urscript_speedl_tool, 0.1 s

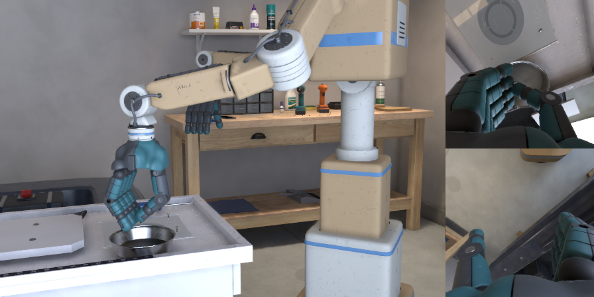R -62 227 2003, 0 100 0, -47 0 -89, 156, tips 0 -96 181, 43 93 184, 14 93 184, -14 93 184, -43 93 184. L -191 331 1101, -2 100 1, 99 2 -15, 0, tips 0 -3 171, 43 -24 184, 14 -24 184, -14 -24 184, -43 -24 184. Camera 415, 0 16 99, 100 2 0

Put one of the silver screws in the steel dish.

speedl(in_tool([0.000, 0.001, 0.000, 0.00, 0.00, 0.00]), a=5) # right
rq_move(0) # right
set_thumb([0.000, 0.000, 0.000]) # right
set_index([0.000, 0.000, 0.000]) # right
set_middle([0.000, 0.000, 0.000]) # right
set_ring([0.000, 0.000, 0.000]) # right
set_little([0.000, 0.000, 0.000]) # right
speedl(in_tool([-0.045, 0.043, 0.111, -0.03, -0.06, 0.02]), a=5) # left
rq_move(254) # left
set_thumb([0.000, 0.000, 0.000]) # left
set_index([0.000, 0.000, 0.000]) # left
set_middle([0.000, 0.000, 0.000]) # left
set_ring([0.000, 0.000, 0.000]) # left
set_little([0.000, 0.000, 0.000]) # left
